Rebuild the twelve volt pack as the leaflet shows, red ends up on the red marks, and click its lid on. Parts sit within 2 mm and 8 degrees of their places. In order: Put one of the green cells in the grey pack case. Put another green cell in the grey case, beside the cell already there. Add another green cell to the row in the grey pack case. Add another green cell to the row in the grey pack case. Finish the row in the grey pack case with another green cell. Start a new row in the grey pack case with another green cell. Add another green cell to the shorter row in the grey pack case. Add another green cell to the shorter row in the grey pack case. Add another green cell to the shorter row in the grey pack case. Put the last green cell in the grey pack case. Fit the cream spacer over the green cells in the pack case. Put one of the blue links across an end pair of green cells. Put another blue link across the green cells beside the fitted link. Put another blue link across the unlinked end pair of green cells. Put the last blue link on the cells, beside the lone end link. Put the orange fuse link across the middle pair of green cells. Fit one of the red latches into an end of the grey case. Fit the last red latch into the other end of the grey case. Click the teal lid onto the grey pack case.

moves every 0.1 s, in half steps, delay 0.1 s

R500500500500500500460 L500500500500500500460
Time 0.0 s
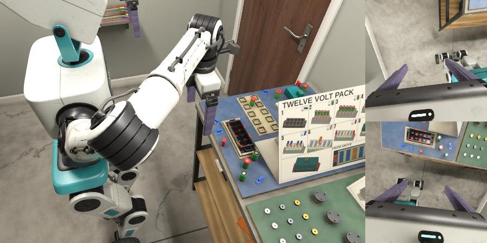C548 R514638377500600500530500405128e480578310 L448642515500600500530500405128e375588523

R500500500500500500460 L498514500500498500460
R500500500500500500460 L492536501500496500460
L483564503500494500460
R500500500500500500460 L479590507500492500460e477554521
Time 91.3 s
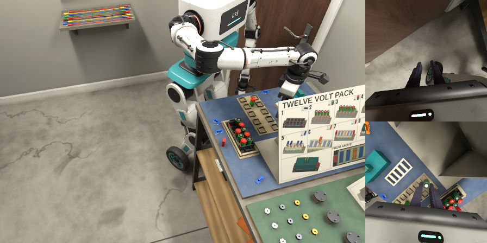C548 R595682420501600499443499418021e523615417 L607834586500600500487500401030e610695611

R375496484502492502500
R375498486502492502500
R379500485502492502500
R395510488502494502500
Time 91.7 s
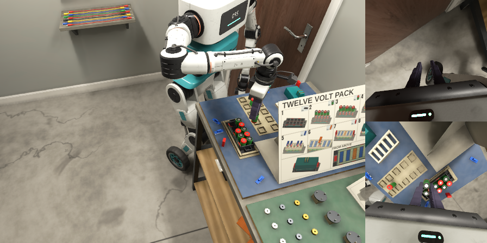C548 R568681417502600499448500415021e496617413 L607834586500600500487500401030e610695611

R417522489502496502500
R452534495
R484536498e490506502
R500524500
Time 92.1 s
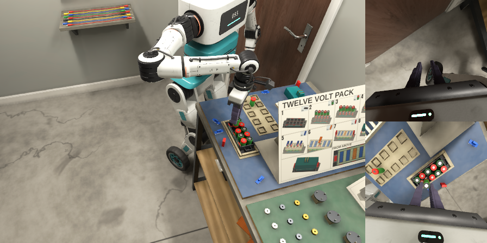C548 R554686416501600500450501413021e478622416 L607834586500600500487500401030e610695611

hold
hold
hold
hold
R500502498498500500500
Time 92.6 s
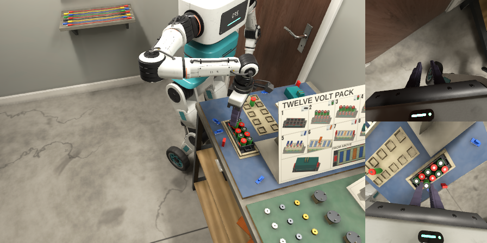C548 R554688416501600500450500413021e478622416 L607834586500600500487500401030e610695611

R500504498
R500508500
R500510500
R500510500
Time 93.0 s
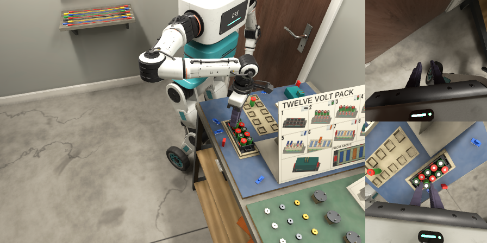C548 R554690415501600499450500413021e478622416 L607834586500600500487500401030e610695611

R500510500
R500510500
R500510500
R500510500
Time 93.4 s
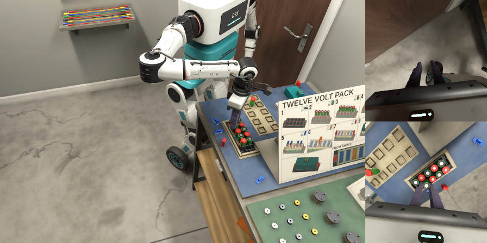C548 R554692415501600499450500413021e478623416 L607834586500600500487500401030e610695611

R500510500
R500510500
R500510500
R500510500
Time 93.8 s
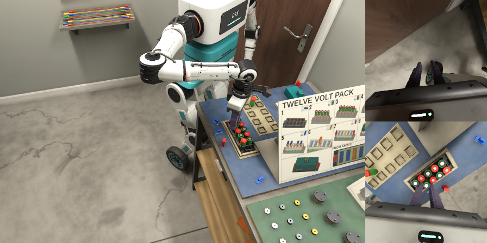C548 R554694415501600499450500413021e478624415 L607834586500600500487500401030e610695611

R500510500
hold
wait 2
R500500500500500500510
R500500500500500500504
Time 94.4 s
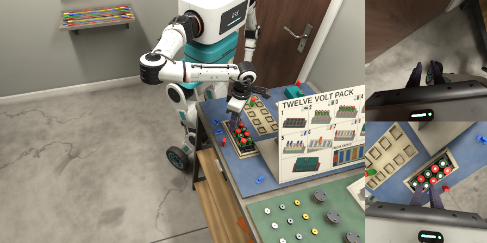C548 R554696415501600499450500413021e478624415 L607834586500600500487500401030e610695611

hold
hold
hold
hold
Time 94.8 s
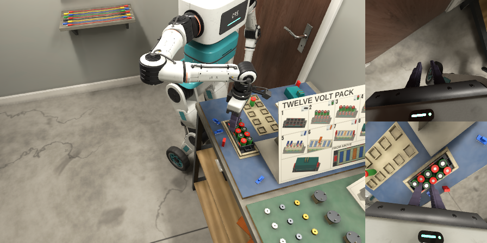C548 R554696415501600499450500413025e478624415 L607834586500600500487500401030e610695611

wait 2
R500480500
R503460505
R518456529
R537462558500500500507
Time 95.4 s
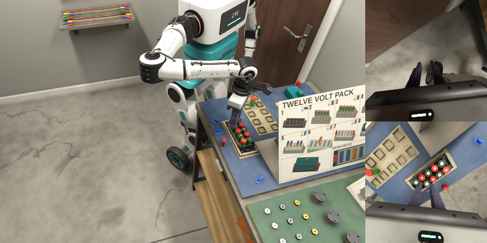C548 R556689418501600499450500413025e480622415 L607834586500600500487500401030e610695611

R552482583e566474490
R560500594e584472493
R563508601
R561508601502500500500
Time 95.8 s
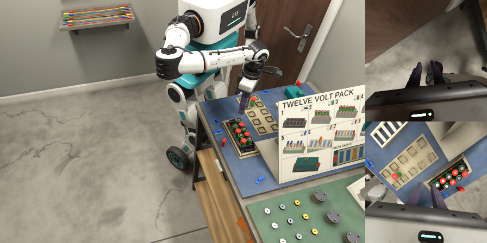C548 R568688437500600499450499413032e497617413 L607834586500600500487500401030e610695611

R556508594
R550510581
R537510558
R524510538
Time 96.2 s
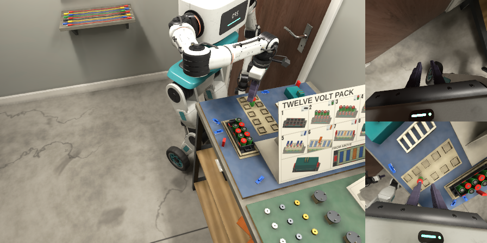C548 R579689453500600499450499413032e513616414 L607834586500600500487500401030e610695611

R511506518
hold
R500500500
hold
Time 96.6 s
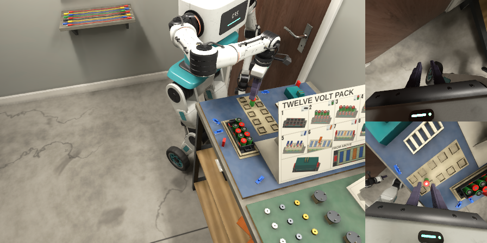C548 R581690457500600500450500413032e518616415 L607834586500600500487500401030e610695611

R500502500
R498514502502498500500
R496526501
R496530499e504508501
R498526500
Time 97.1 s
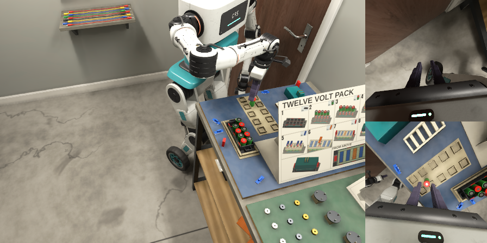C548 R580693457500600501451500413032e518618415 L607834586500600500487500401030e610695611

R500516502500500500500
hold
R500500500
R500500500500500500468
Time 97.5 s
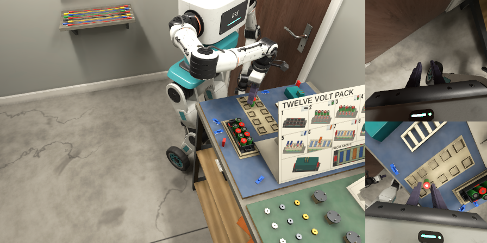C548 R580697457500600501451500413032e519619415 L607834586500600500487500401030e610695611

hold
R500500500
hold
hold
hold
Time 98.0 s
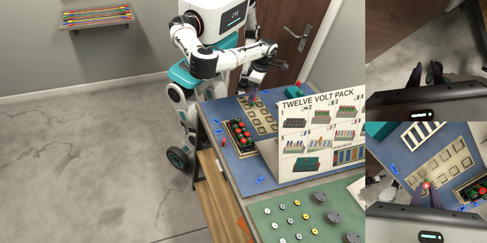C548 R580697457500600501451500413021e519619415 L607834586500600500487500401030e610695611

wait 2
R500482500
R498460498
R492440487
R480432473
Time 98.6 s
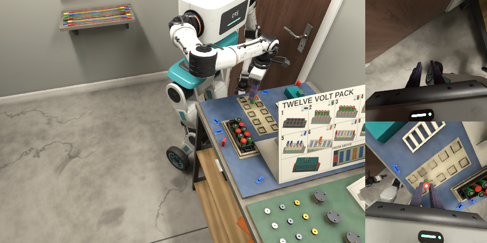C548 R579689456500600500451500413021e516616415 L607834586500600500487500401030e610695611

R459448449
R443472426e410498490
R434488415e400510492
R433494413e403516499
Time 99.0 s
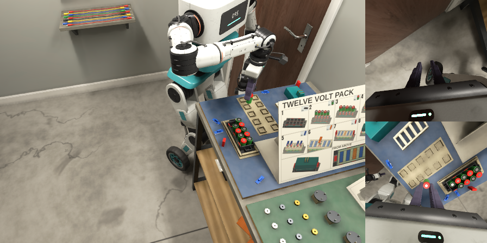C548 R570682444500600501451501413021e504614414 L607834586500600500487500401030e610695611

R435498413e412520505
R438500417498502502500e418518509
R448514433
R463526452
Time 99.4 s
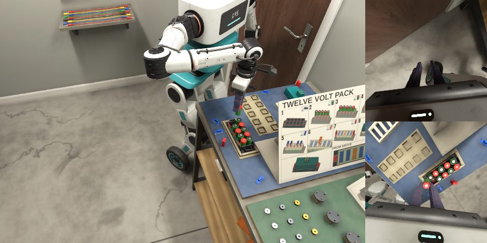C548 R556682426500600501450501413021e483618415 L607834586500600500487500401030e610695611

R482532475
R495530491
R502518500
hold
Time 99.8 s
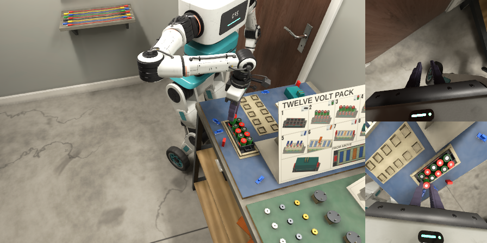C548 R552688421500600500450500413021e477622416 L607834586500600500487500401030e610695611

R500502502
hold
R500500500
hold
R500500500
R500502500
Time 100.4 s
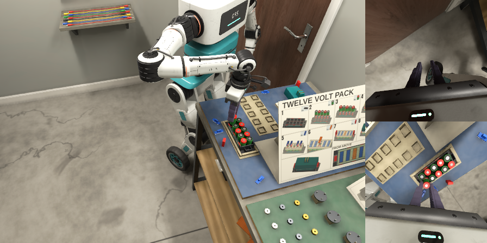C548 R552688422500600500450500413021e477622416 L607834586500600500487500401030e610695611

R500506500
R500508500
R500510500
R500510500
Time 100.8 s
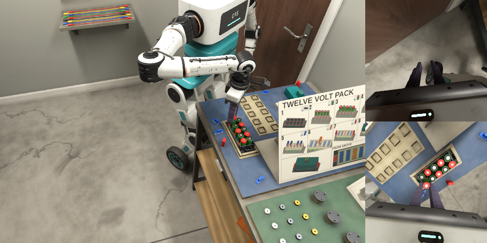C548 R552690422500600500450500413021e477623416 L607834586500600500487500401030e610695611

R500510498
R500510500
R500510500
R500510500
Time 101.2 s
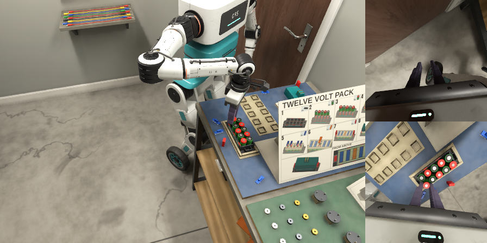C548 R552692422500600500450500413021e477623416 L607834586500600500487500401030e610695611

R500510500
R500510500
R500510500
R500510500
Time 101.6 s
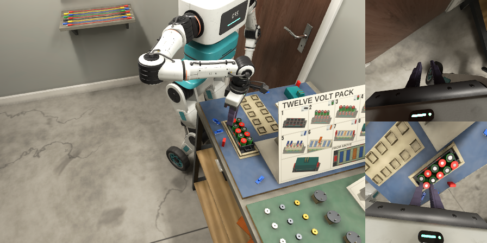C548 R552694421500600500450500413021e478624416 L607834586500600500487500401030e610695611

R500508500
hold
hold
R500500500500500500510
R500500500500500500504
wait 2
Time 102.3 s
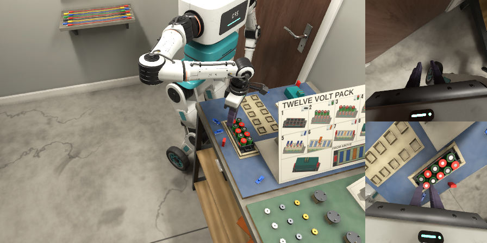C548 R552696421500600500450500413021e478624416 L607834586500600500487500401030e610695611

hold
hold
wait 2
R500480500
R506458503500502500500
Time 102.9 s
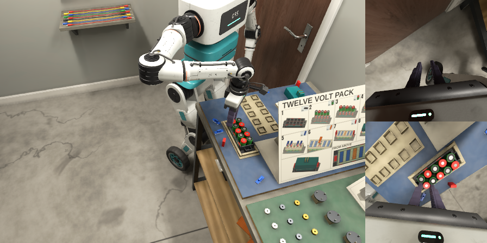C548 R552696421500600500450500413025e478624416 L607834586500600500487500401030e610695611

R533454511500508500500
R567462523500518500538e573472487
R594480531500528500500e599470487
R608498537500534500500e614476494
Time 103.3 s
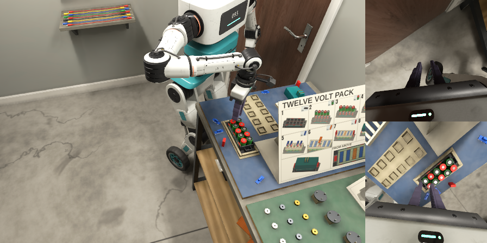C548 R559687424500600500444500417025e485621414 L607834586500600500487500401030e610695611

R613506538500538500500e621482503
R613506538500542498500
R613506538500544498500
R613508540500542498500
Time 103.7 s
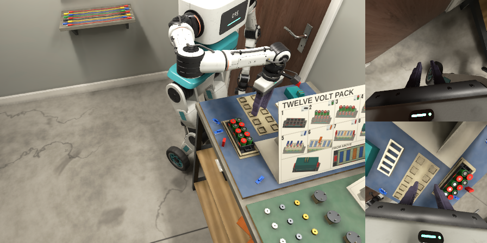C548 R584687431499600500423500436063e511616414 L607834586500600500487500401030e610695611

R615506540498540498500
R613508538498538498500e606498549
R602516534500532498500
R585526525498524498500
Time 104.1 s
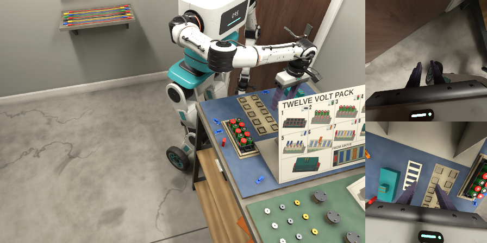C548 R608689440499600500408499462063e536616422 L607834586500600500487500401030e610695611

R550534514498514498500
R520536503
R502524498501502496500
hold
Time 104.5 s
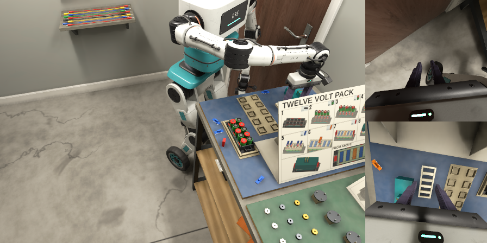C548 R621695444499600500404499473063e548620429 L607834586500600500487500401030e610695611

hold
hold
R498516500500498500500
R495532503
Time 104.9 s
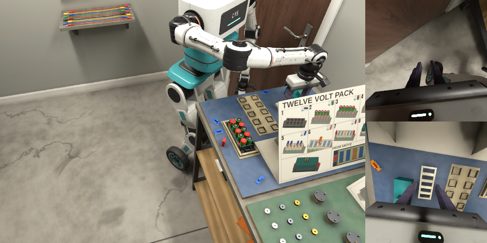C548 R620696443500600500403500474063e547621428 L607834586500600500487500401030e610695611

R495538503
R498532500
R500520500
hold
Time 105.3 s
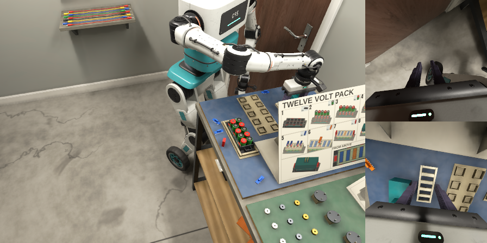C548 R620703444500600500404500473063e547625428 L607834586500600500487500401030e610695611

hold
R500500500498500500460
R500500500498500500460
R500498500500500500460
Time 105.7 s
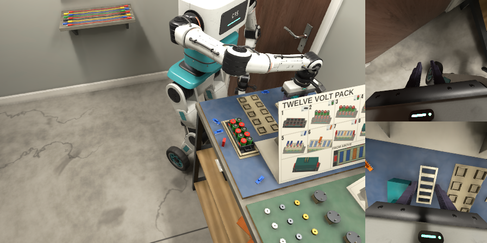C548 R620704444500600500404500473063e547625428 L607834586500600500487500401030e610695611

R500498500500500500460
R500500500500500500490
R500500500500500500490
R500500500500500500490
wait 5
R500480500
